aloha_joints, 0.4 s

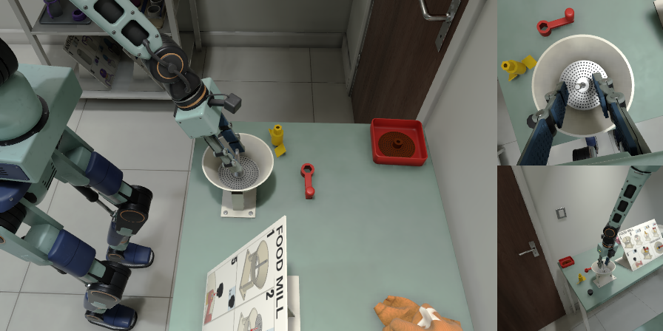R joints 17 20 20 130 -39 10 37, 495 13 143, 38 2 -92, 3 -100 -1, 40. Torso joints 383. Camera 614 -530 888, -9 57 -82, 99 14 -2
[0.290, 0.356, 0.350, 2.275, -0.686, 0.173, 0.646, 0.29, 0.383]

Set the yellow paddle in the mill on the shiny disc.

[0.509, 0.281, 0.664, 2.159, -0.447, 0.415, 0.397, 0.29, 0.382]
